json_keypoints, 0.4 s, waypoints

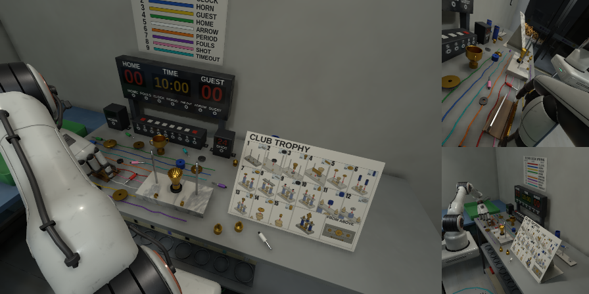R 444 464 42, 17 -3 -99, -15 -99 0, 78, tips 21 -1 177, 21 134 178, 8 62 106, -14 57 94, -31 56 85. Base. Camera 17 -106 634, 77 16 -62, 27 -96 8
{"arm": {"points": [423.7, 467.1, 160.7, 451.0, 512.5, 42.4, 436.6, 415.7, 42.5], "thumb": [21.2, -1.2, 176.6], "index": [21.5, 133.9, 177.8], "middle": [8.5, 61.9, 105.5], "ring": [-14.1, 57.0, 93.8], "little": [-30.6, 55.8, 84.6]}, "base": [0.0, 0.0, 0.000]}

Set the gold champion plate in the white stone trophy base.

{"arm": {"points": [422.2, 467.4, 161.8, 449.5, 512.5, 43.5, 435.2, 416.2, 43.5], "thumb": [21.4, -0.7, 176.3], "index": [20.8, 134.6, 178.2], "middle": [8.4, 61.9, 105.6], "ring": [-13.8, 57.1, 93.9], "little": [-29.9, 55.2, 84.7]}, "base": [0.0, 0.3, 0.000]}
